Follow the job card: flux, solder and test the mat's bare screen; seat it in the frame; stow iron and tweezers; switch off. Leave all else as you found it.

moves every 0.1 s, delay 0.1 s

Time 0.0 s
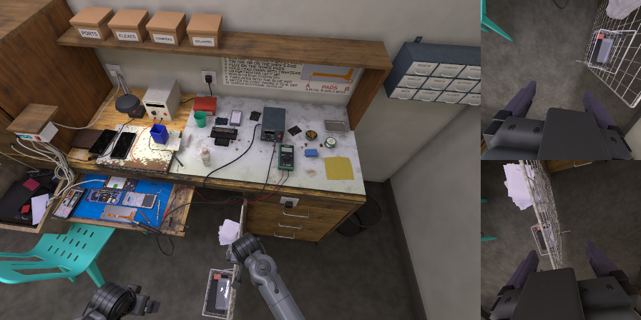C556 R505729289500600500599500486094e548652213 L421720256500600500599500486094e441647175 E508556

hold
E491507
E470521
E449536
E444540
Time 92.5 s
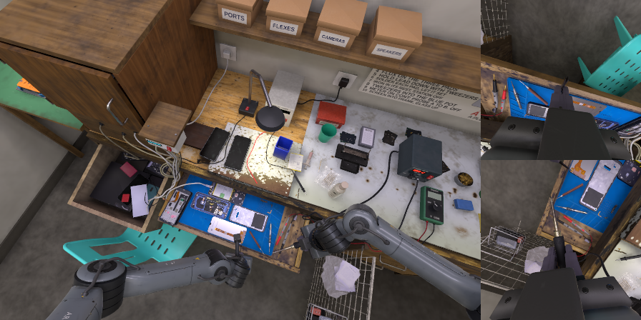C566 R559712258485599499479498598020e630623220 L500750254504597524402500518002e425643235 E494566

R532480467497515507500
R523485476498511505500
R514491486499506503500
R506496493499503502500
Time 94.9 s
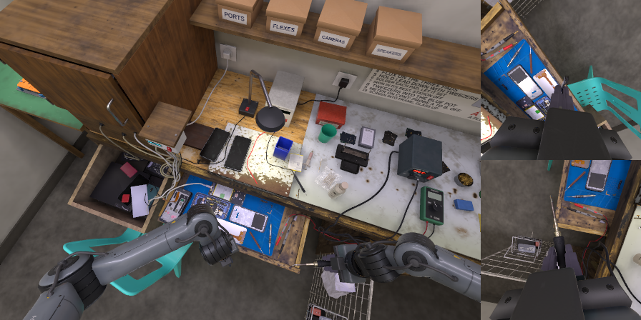C566 R570705247477597499497500600020e643601213 L487712255506600494412502452002e413636241 E494566

L494483499494490499500e489480521
L494485500495492499500e491484514
L497492500497495500500e495491507
hold
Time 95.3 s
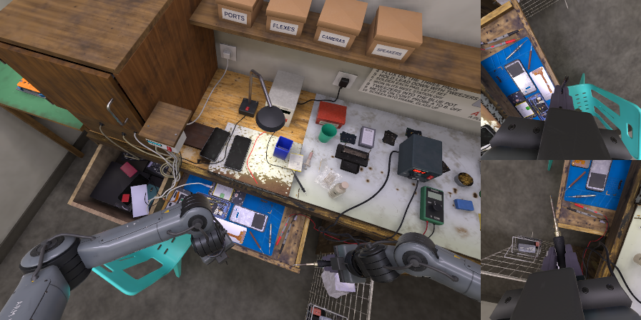C566 R569704247477597499497500600020e643601214 L484706255508599489419500441002e409629247 E494566

hold
L500500500
B500499500
B502495500
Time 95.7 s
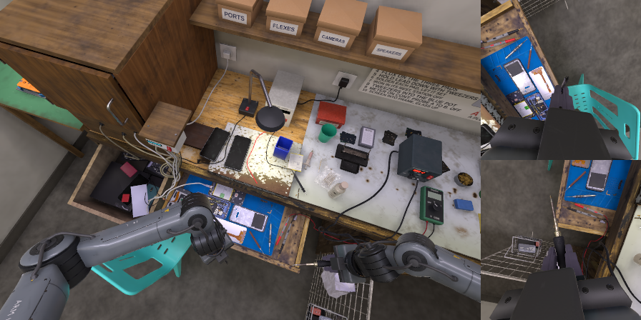C566 R570705247477597499497500600020e643601214 L484706255508599488419499441002e409629248 E494566

B505487500
B508478499
B511469499
B514462499
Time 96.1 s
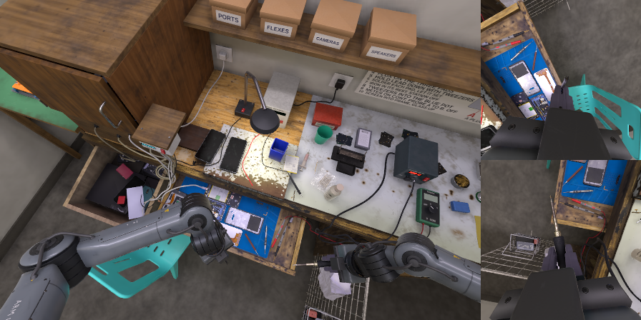C566 R573702250477597499496500600020e647599217 L488703258508599488419499441002e413626251 E494566

B517455498
B519450498
B520445498
B521441498
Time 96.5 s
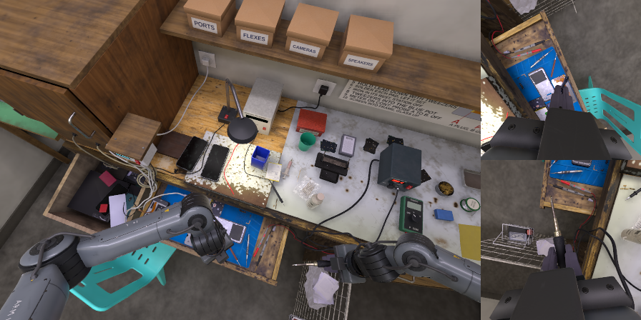C566 R573705253477597499496500600020e647602220 L488706261508599488419499441002e412629253 E494566

B522438498
B523437498
B523437498
B523437498
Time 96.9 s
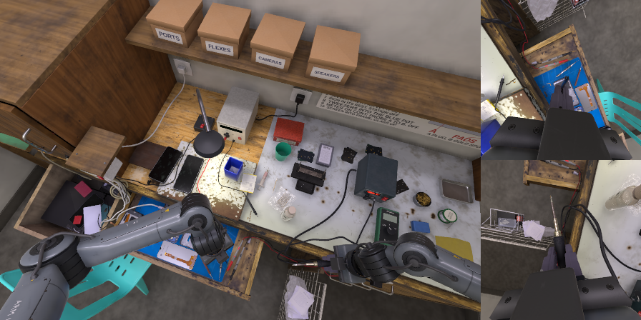C566 R576703253477597499497500600020e649600220 L491704262508599488419499441002e415627254 E494566

B522439498
B521443498
B520447498
B518453499
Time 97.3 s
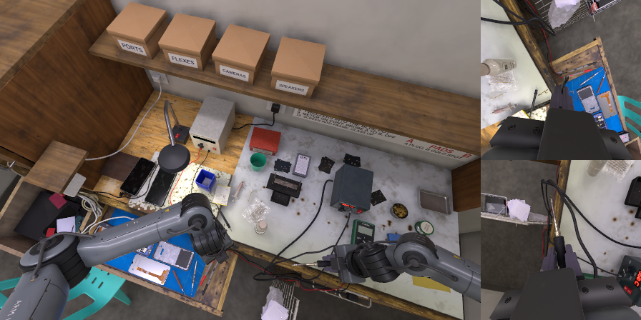C566 R573700252477597499497500600020e647597219 L488702260508599488419499441002e413625253 E494566

B515459499
B512466499
R499500499 B509474499
B506483499
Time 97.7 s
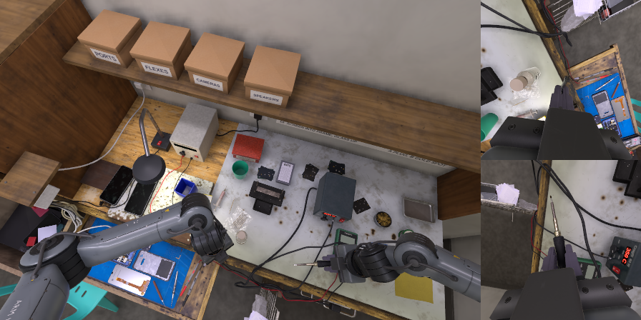C566 R569700251477597499497500600020e642597218 L484701260508599488419499441002e408624252 E494566

B503491500
hold
hold
hold
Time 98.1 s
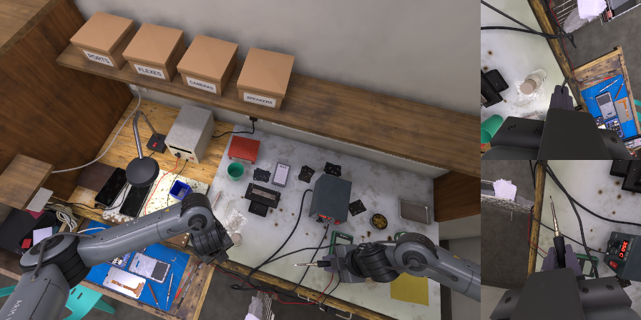C566 R570701247477597499497500600020e644598214 L485702256508599488419499442002e410625248 E494566

hold
hold
R494503509500503501500 L497499500500495500500e494495502
R486508519500507503500 L494497501500489499500e487489504
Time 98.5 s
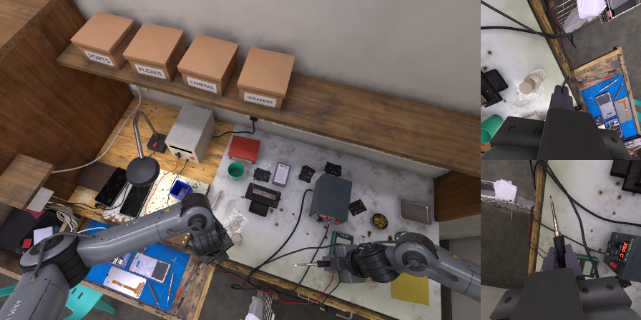C566 R569704253476597499499500600020e643602218 L485704260508599489421500439002e409627253 E494566

R476514532501512505500 L489495502500481498500e479483504
R470518543502516506500 L487494501500474498500e473479502
R465517549502515506500 L485493501499470497500e471484492
R462514552504513505500 L484493502499469497500e471492482
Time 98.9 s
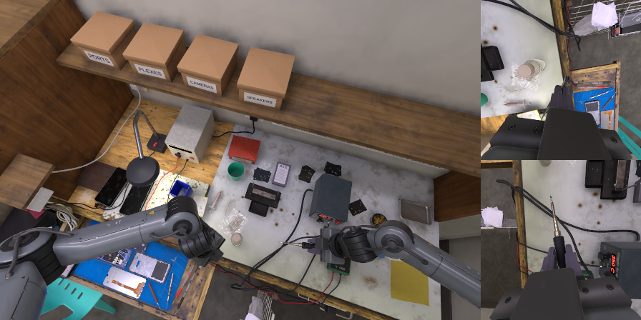C566 R557708266469595507520499598020e633617215 L480700256515599493448501415002e399617249 E494566

R461510553506509503500 L483493501500469497500e472496477
R460507552508504500500 L483493501500468497500e473495476
R460505552509502499500 L483493502500468497500
R460504553509502499500 L483493503500468497500
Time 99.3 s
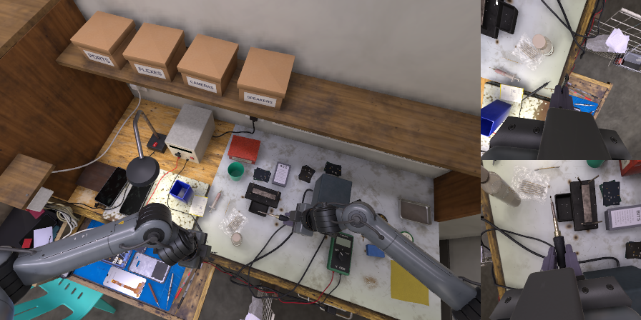C566 R539712290468592520528489595020e617632225 L472696257521598501495502400002e387615238 E494566

R464505550509502500500 L483493502500468497500e480497473
R469506545508502500500 L483493502500469497500
R483509533 L484494501499471498500
R496510521 L485494502500474498500
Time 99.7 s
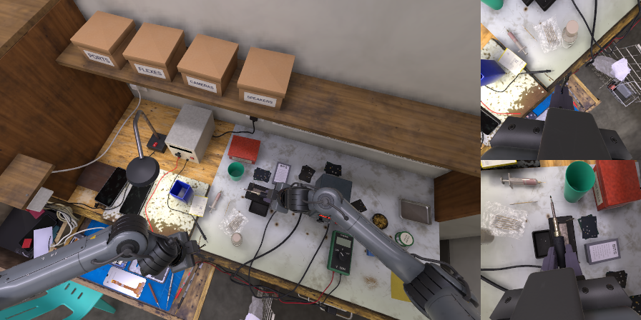C566 R526715309469590530531480593020e602638235 L464693258521597511541501409002e379613228 E494566

R503507509 L490496502500480498500
R502503501 L494497500500487499500
R501501500501500500500 L497499500
L499500500500499500500
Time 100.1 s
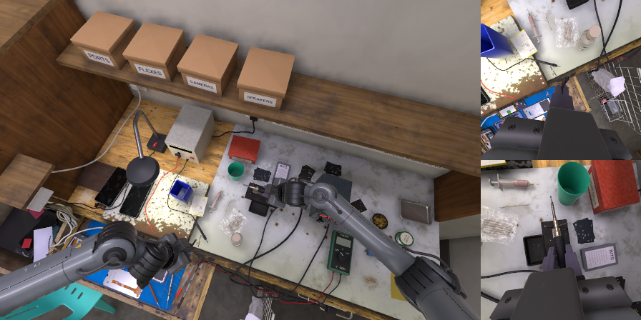C566 R527717312468590531531479593020e601638236 L461692258520597516560500420002e376611224 E494566

L500500500
hold
hold
R500507500
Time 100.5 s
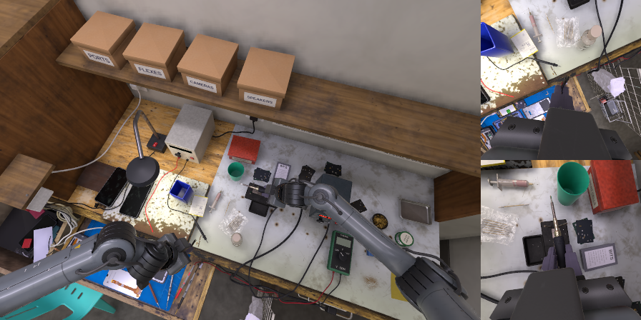C566 R527717312468590531531479593020e601638236 L461692258520597515560500420002e376611224 E494566

R500514500500502500500
R496514501
R494512502500501500500
R493508503500501500500
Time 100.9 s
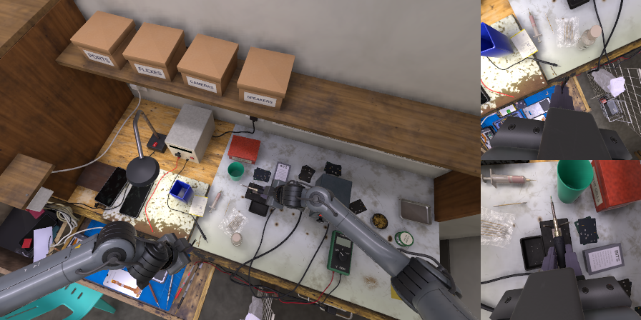C566 R525723312469590531532479592020e598639236 L461692258520597515560500420002e376611224 E494566

R494505502500501500510
R497503501500500500505
hold
R500501500
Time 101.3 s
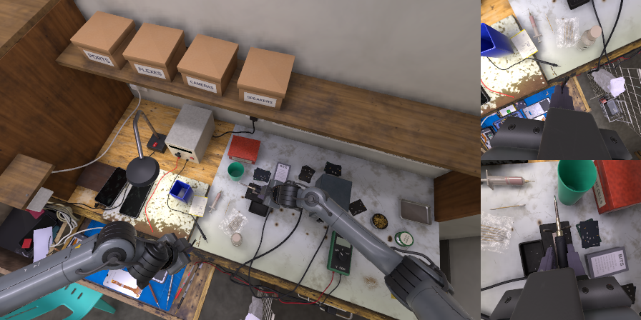C566 R524725313469590531533479592026e597640237 L461692258521597515560500420002e376611224 E494566

hold
hold
hold
hold
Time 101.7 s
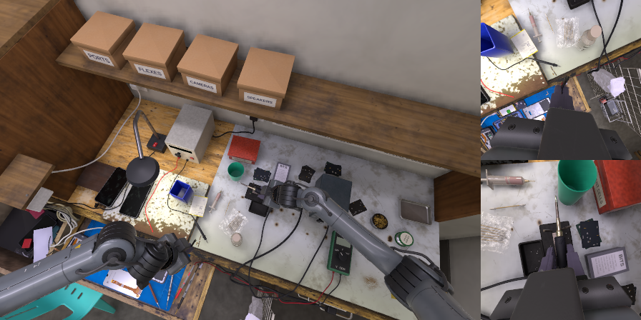C566 R524725313469590531533479592025e597640237 L461692258521597515560500420002e376611224 E494566

hold
hold
R502492497 L499499504501495500500
R505484494500500500507 L499499509503488500500
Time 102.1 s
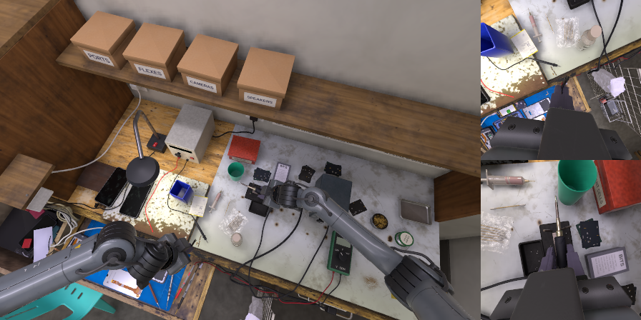C566 R524723312469590531533479592025e598640236 L461692259520597517562501422002e376611224 E494566

R509479493 L498498515504481500500
R509478492 L497498519505477501500
R505485495 L498499513504484501500e506511494
R501495499 Le506515484
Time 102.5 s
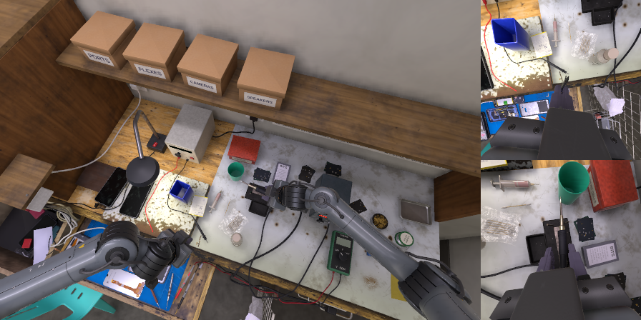C566 R527715310469590532533479592032e603638233 L460691266513595527581505442002e378614223 E494566

L499500499500499500500e506517480
Le507517479
Le509517479
Le511518479
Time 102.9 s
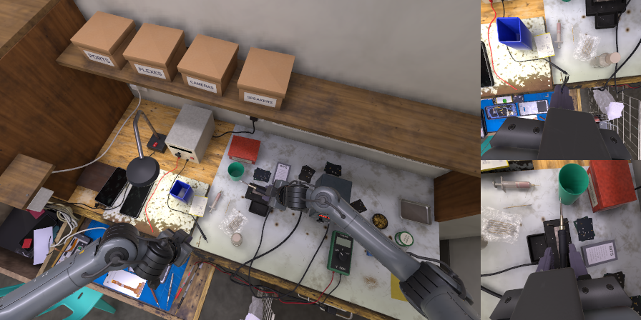C566 R527715309469590531533479592032e603638234 L460691265513595527582505443002e381622214 E494566

Le513518479
Le514518478
Le516518478
Le519518478
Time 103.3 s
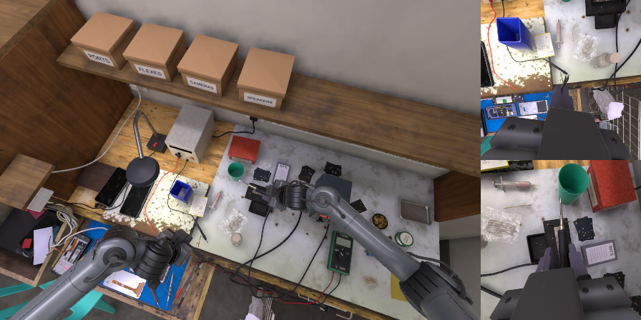C566 R527715309469590531533479592032e603638234 L460691265513595527582505443002e388630204 E494566

Le521518478
Le524518478
R502497498500501500468 L500500502501498500500e525517479
R511482488500504501500 L498499511503486501500e521512484
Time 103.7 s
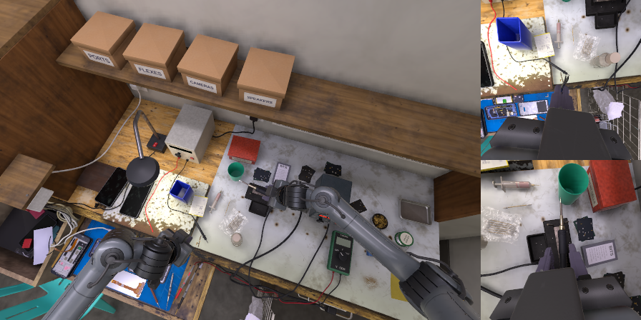C566 R527714309469590532533479592032e604638233 L460691266513595528583505444002e398638194 E494566

R522469477501508502500 L495497520506474501500e512506491
R531473469502518504500 L495496523507469501500e499499500
R534484463503529507500 L495496523507468501500e489494514
R536489460504534508500 L493495523508468501500e485491526
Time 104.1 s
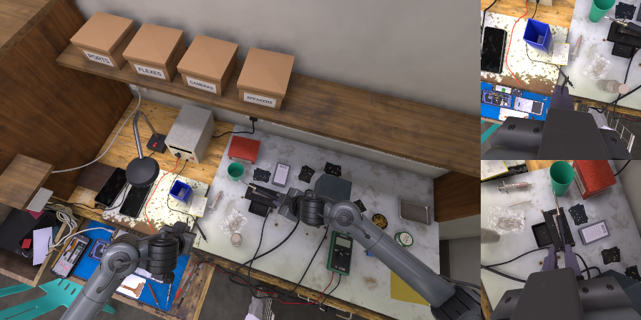C566 R540704296474587542558480579004e618632216 L458690275497592538598510485002e400639194 E494566

R539491461505534508500 L492496523508468501500e489493532
R543494465505534508500 L493496523508468501500e499497533
R548498469505534508500 L494496522507468501500e507500531
R552503474505535508500 L494496521507469501500e513503527
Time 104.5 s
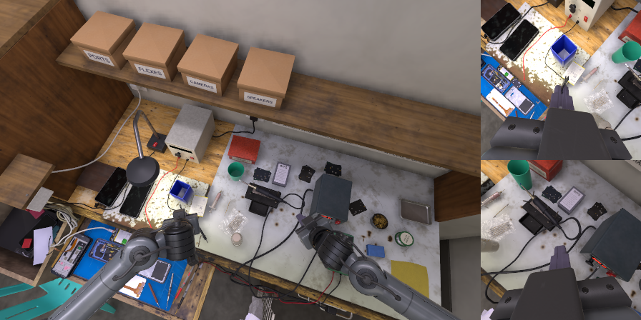C566 R558701280489581557591486538000e628622195 L455688285475587542593510535002e399637208 E494566

R555506478505535508500 L494496521507469501500
R556509482504533507500 L494496521507469501500
R553510486504530506500 L495497520507469501500
R540508490503523505500 L494497519507469501500
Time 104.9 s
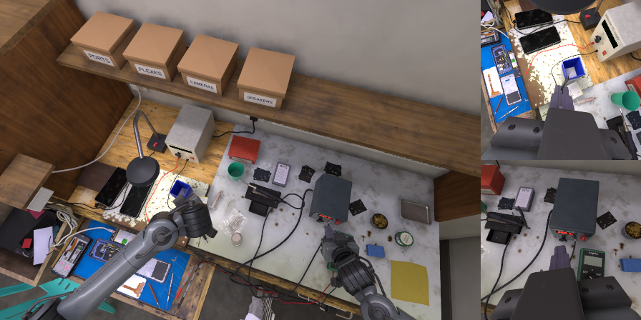C566 R582704272510577562599496489000e628617183 L452687294455583534566505575002e407640220 E494566

R525505494502515503500 L493498519506472501500
R512502498501507501500 L492500525504482500500
L490501531502492500500
L490501529
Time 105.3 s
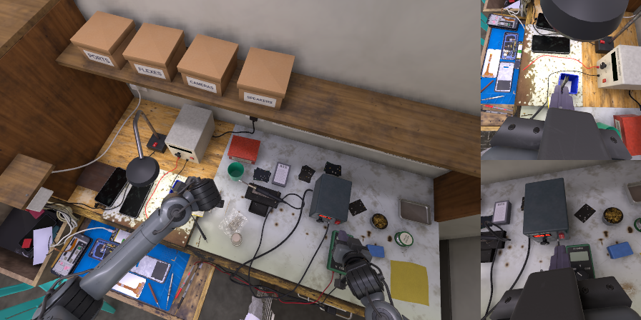C566 R588705270516577562597500476000e628616180 L448687305446581524541500591002e414639229 E494566

R500501500500500500500 L493501521
R500501499 L497501510
hold
L500500500
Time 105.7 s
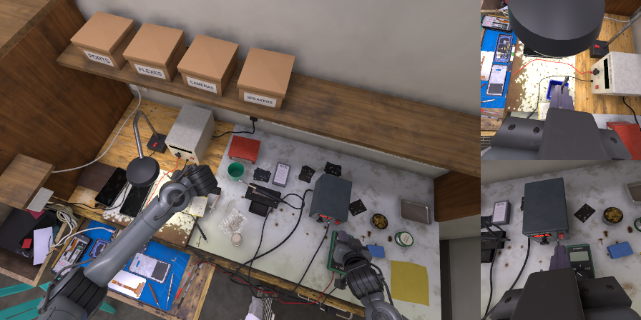C566 R589706270516577562597500476000e628616180 L447687311446581524541500591002e415638232 E494566

hold
hold
R501509503
R502520507e495510507
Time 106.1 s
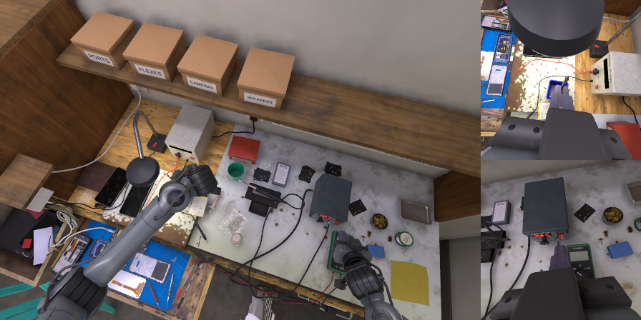C566 R589707271516577562597499476000e627617180 L447687311446581524541500591002e415638232 E494566

R503530511
R505536513
R504529512
R503518511
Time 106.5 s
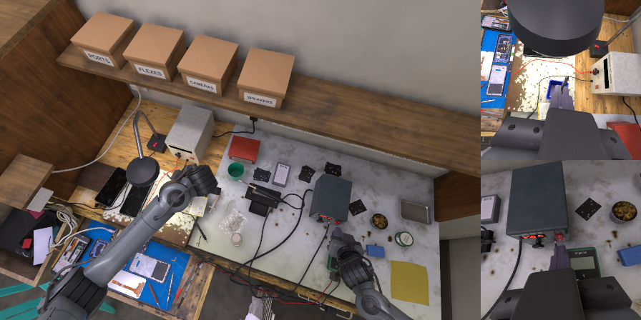C566 R590721276516577562597500476000e622624184 L446687311446581524541500591002e415638232 E494566

R504508510
R503501509
R503498508
R503496510
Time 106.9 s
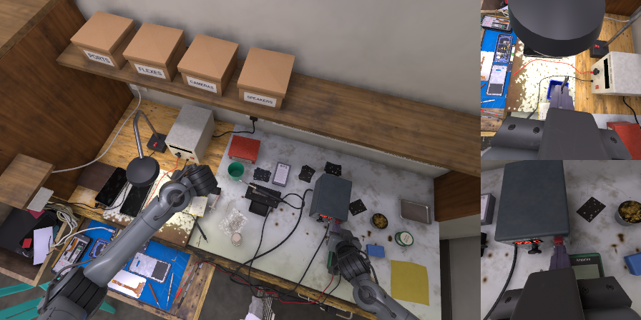C566 R591725284515577562597500476000e621628191 L446689315446581524541500591002e415640236 E494566

R503496508501500500500
hold
R503497507
hold
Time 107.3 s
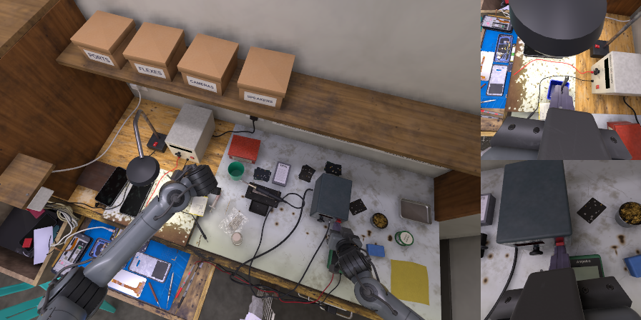C566 R591725284515577561597500477000e621628192 L446689315446581524541500591002e415640236 E494566

hold
R499498496 L496509503
R497499487501499500540 L493520504501501501500
R495500480498494498540 L492527503
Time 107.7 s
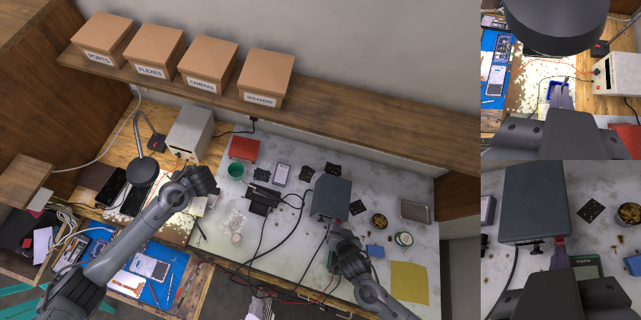C566 R591722277515577562597500477000e622625185 L445692312446580525542500591002e414637233 E494566

R496498480495488496540 L494531501500500501500
R499496484492480494540 L498531501
R500496487489472493540e533469522 L501529501
R501495488488469492540e533467529 L501522500
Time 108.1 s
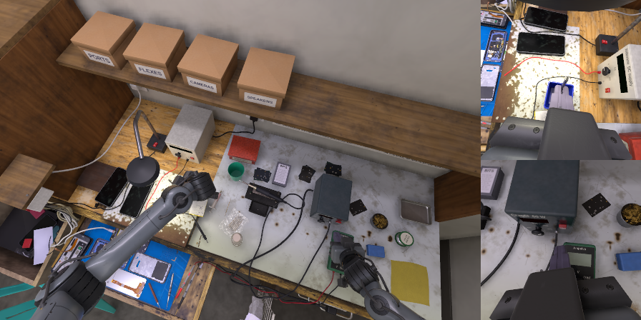C566 R590721269504583555599490507000e632615189 L443705312445579525541501591002e415636235 E494566

R502494488487469492540 L500515501
R501494486487469492536 L499511500
R503493486487469491500 L500509500
R503493486487469491500 L500505500
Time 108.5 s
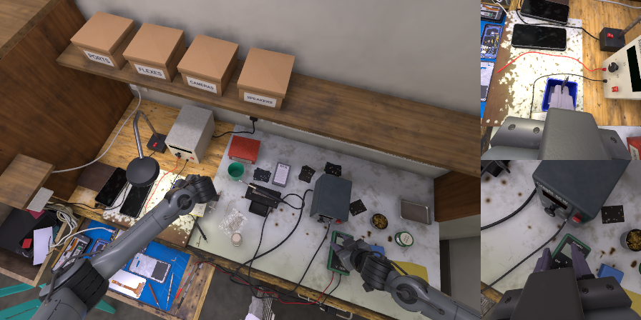C566 R591718263494592538583484554046e642603201 L443711312445580525541500591002e416636236 E494566

R503493487487469492500
R503493487487469492500
R504493486487469491500 L500500499
R505493487487470492500
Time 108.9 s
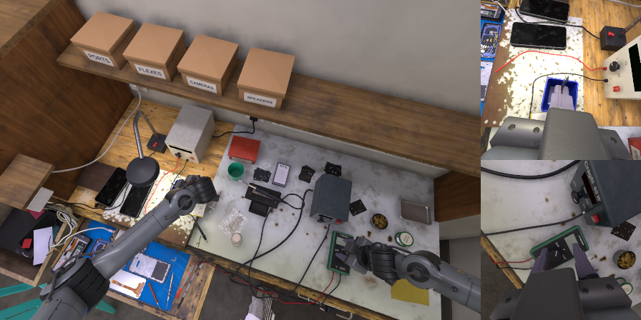C566 R592715257494599515546489588046e644597210 L443711312445580525542500591002e416636236 E494566

R505493489488473493500
R504495492491480494500
R501497494495487496500 L500500500500500500514
R500499497497494498500
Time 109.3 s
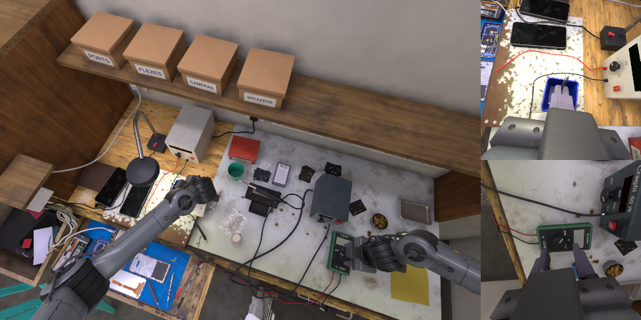C566 R594713253500600501516499599046e643599214 L443711312445580525542500591002e416636236 E494566

hold
R500500501500500500500
hold
hold
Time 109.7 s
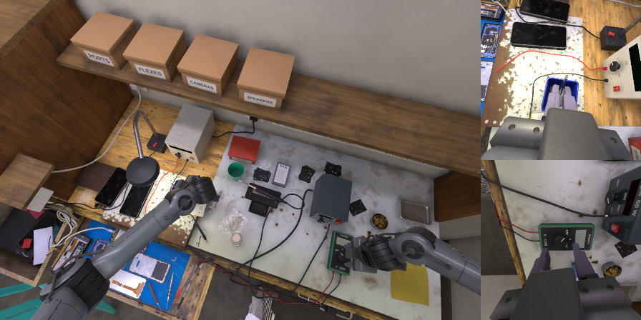C566 R594713253500600500514500599046e643600214 L443711312445580525542500591016e416636236 E494566

hold
hold
R500511500 L504494498
R499521500 L509487496
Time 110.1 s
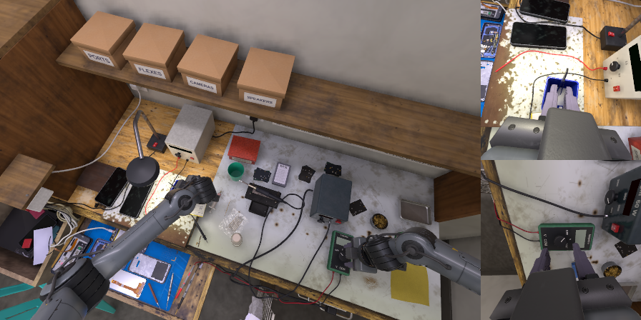C566 R594715253500600500514500599046e643601214 L444710312445580525542500591016e416637236 E494566

R499524499 L514480493
R500523500 L517476493
R500519500 L515480494
R500514500 L509486496
